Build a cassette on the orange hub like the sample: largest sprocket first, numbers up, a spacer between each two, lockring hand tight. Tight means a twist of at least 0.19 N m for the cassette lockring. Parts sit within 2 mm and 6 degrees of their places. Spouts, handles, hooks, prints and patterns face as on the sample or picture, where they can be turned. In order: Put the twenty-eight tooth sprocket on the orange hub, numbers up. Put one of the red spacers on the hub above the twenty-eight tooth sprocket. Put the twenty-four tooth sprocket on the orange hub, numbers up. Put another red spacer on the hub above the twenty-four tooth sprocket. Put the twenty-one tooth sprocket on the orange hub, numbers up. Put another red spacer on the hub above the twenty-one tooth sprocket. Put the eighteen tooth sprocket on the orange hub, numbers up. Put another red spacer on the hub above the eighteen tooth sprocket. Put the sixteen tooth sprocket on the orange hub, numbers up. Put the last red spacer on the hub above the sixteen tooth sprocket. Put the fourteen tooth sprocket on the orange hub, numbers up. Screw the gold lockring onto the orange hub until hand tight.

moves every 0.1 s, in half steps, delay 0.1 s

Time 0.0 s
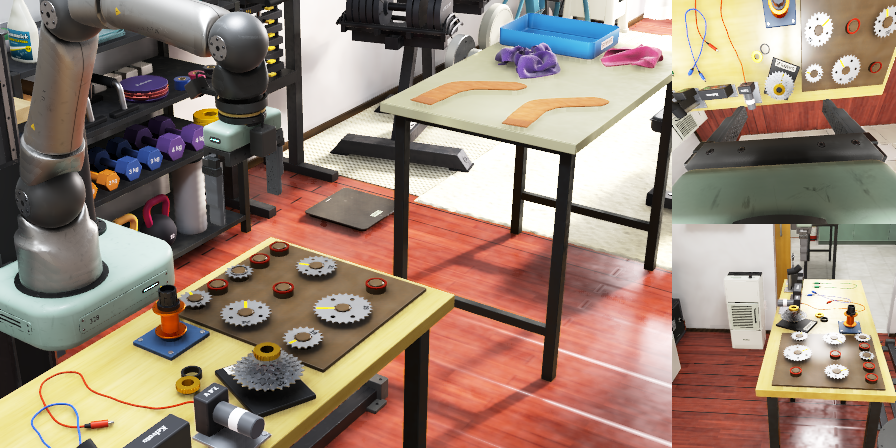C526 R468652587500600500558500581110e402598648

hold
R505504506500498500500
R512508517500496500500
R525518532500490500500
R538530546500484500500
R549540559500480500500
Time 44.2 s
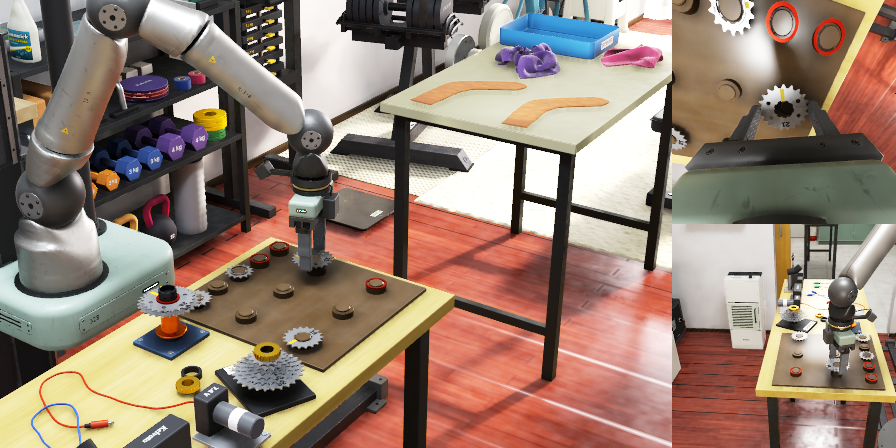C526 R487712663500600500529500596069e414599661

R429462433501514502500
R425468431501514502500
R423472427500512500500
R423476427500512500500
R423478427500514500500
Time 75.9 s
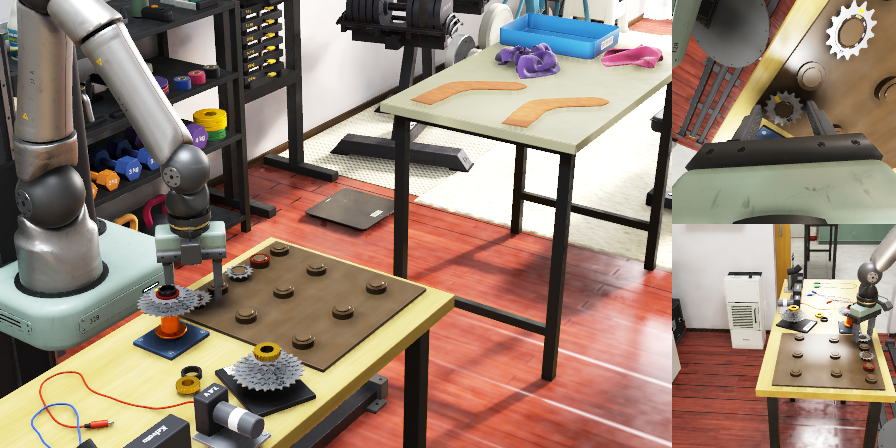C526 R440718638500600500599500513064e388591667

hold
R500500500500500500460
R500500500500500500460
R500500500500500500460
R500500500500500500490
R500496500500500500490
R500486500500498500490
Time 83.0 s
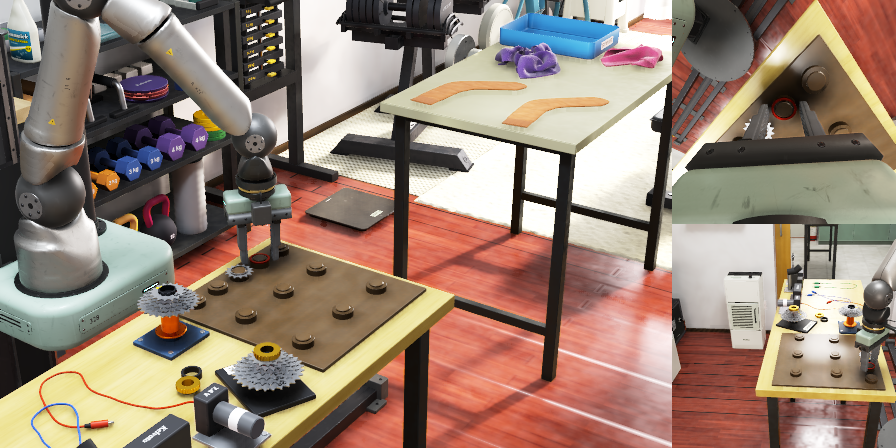C526 R465718673500600500596500526044e402594667

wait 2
R500500500500500500490
R500500500500500500490
R500496500500500500490
R499486498500498500500
R497472493500494500500
R486450473499486498500
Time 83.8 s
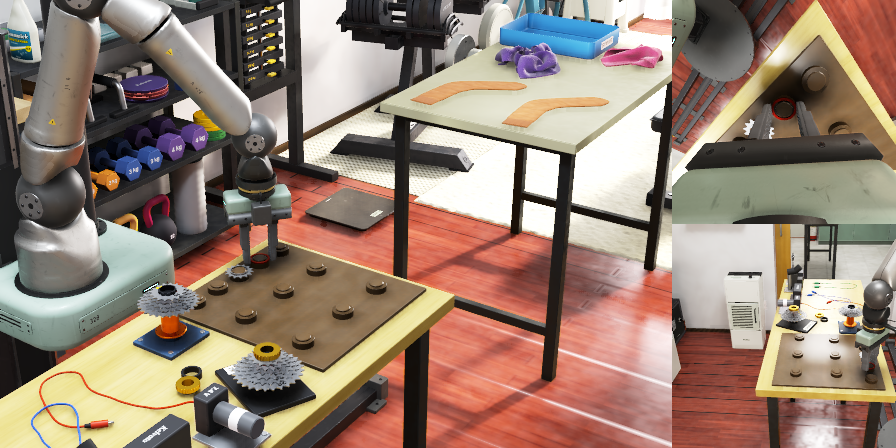C526 R465718673500600500596500526035e402594667

R474434452499480498500
R467452436500476500500
R461462423499474503500
R456466417498474501500
R455470415500474500500
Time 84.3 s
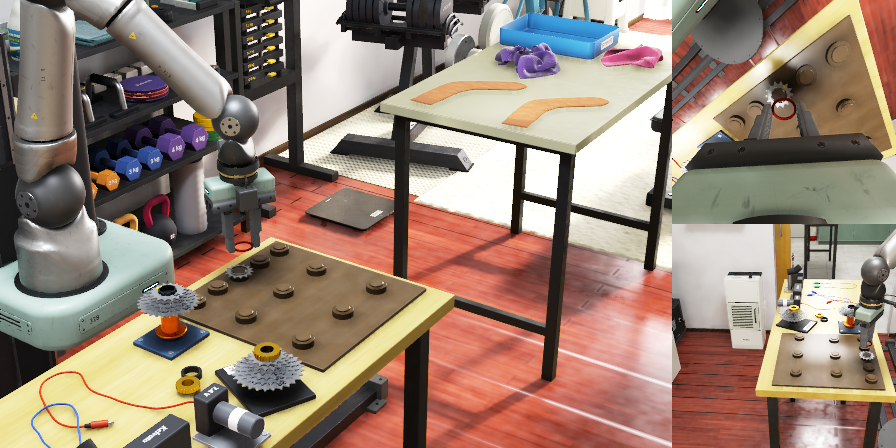C526 R457705659500600500590500544035e387591672

R455476415500472500500
R457480414498472501500
R457482414498472501500
R455484415499474503500
R456488417498474501500
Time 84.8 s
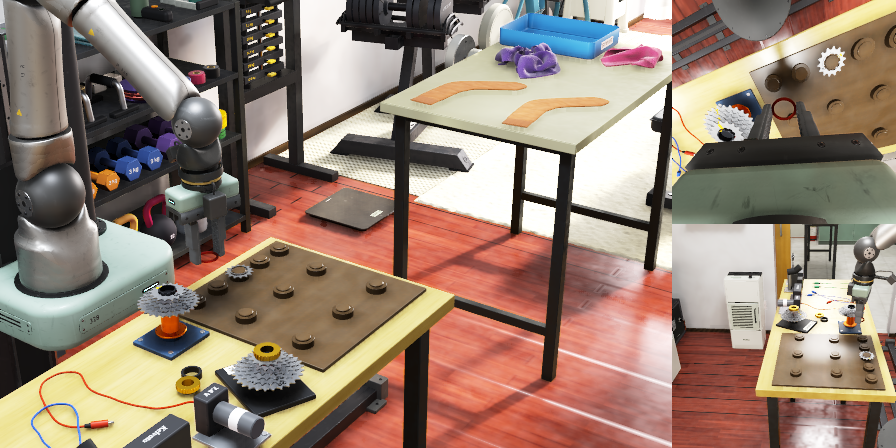C526 R445698636501600500575499566035e379590674

R460492420500474500500
R464496430500478500500
R473500444498484501500
R480504465498488501500
R489506481
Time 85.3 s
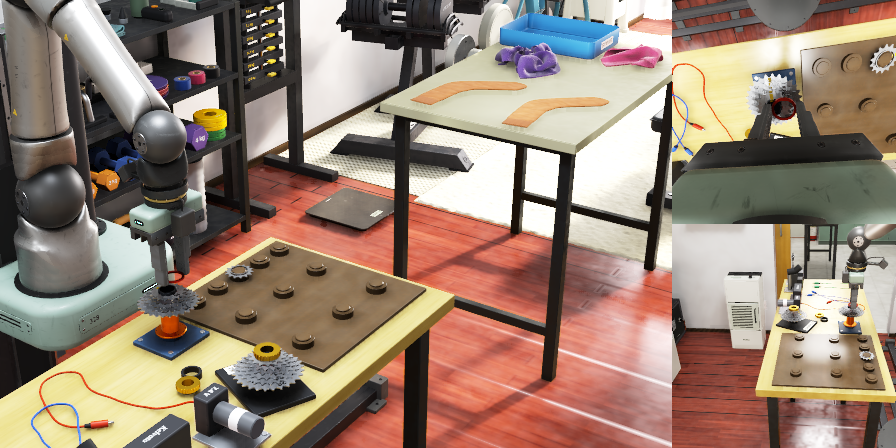C526 R435696616500600500560500580035e380590670

R496504491500498500500
hold
hold
hold
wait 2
R500504500
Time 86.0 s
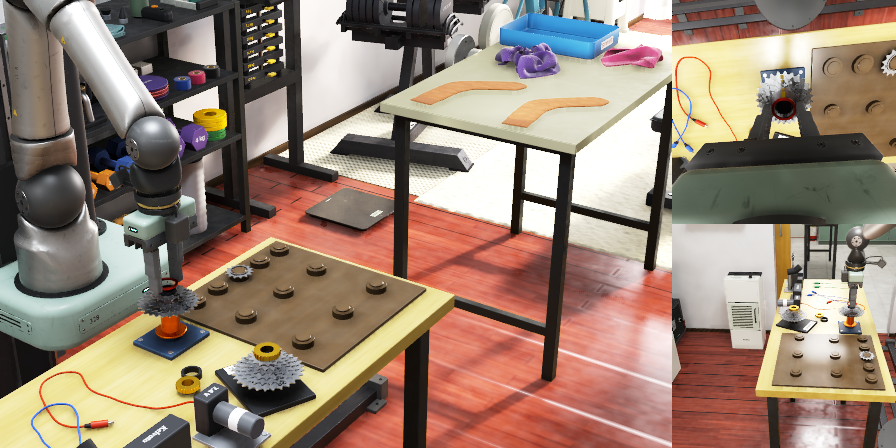C526 R433697613500600500558500582035e381590669

R500506500
R500508500
R500508500
R500508500
R500510500
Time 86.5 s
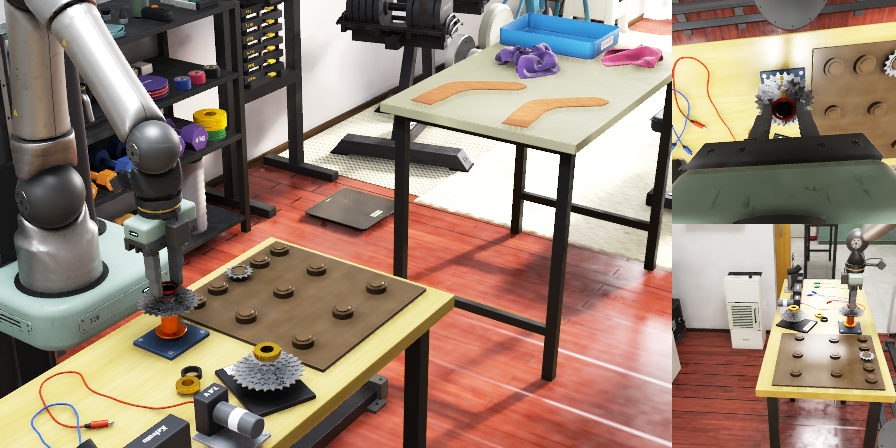C526 R433699613500600500558500582035e382590668

R500512500
R500512500
R500500500
hold
hold
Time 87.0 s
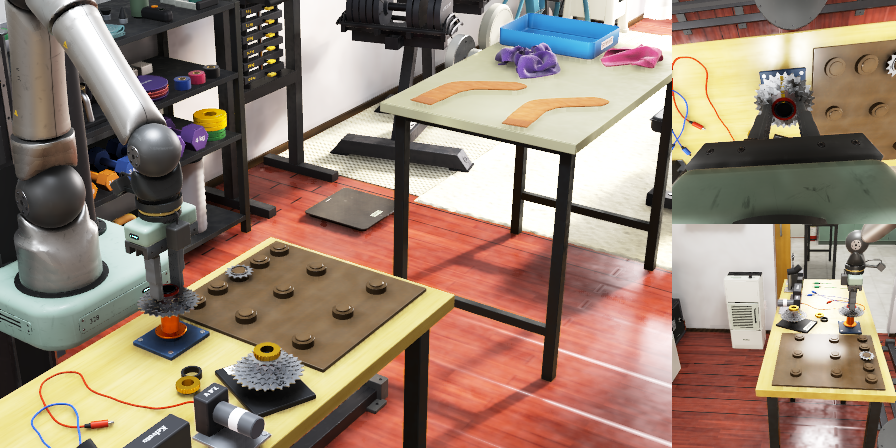C526 R433700613500600500558500582035e382590668

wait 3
R500500500500500500510
R500500500500500500509
hold
hold
R500496500500500500514
R499488503500502500500
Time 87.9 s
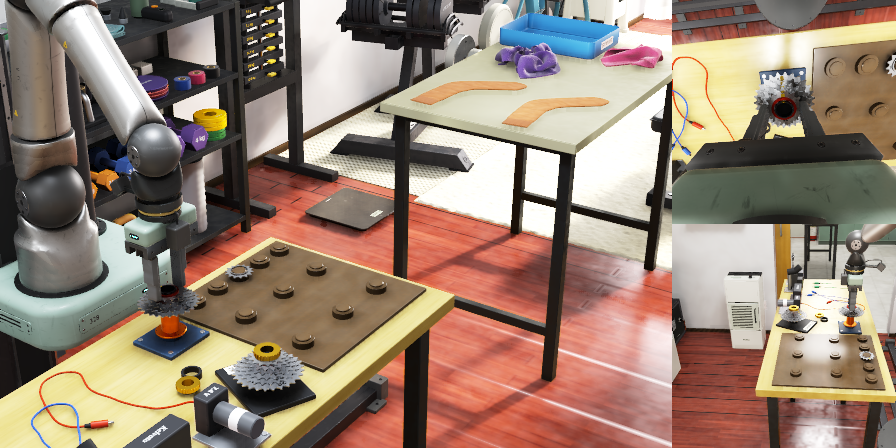C526 R433700613500600500558500582044e382590668

R504480509500508500500
R513482525500520500500
R521490541500528500500
R524498553500534500500
R525504557500536500500
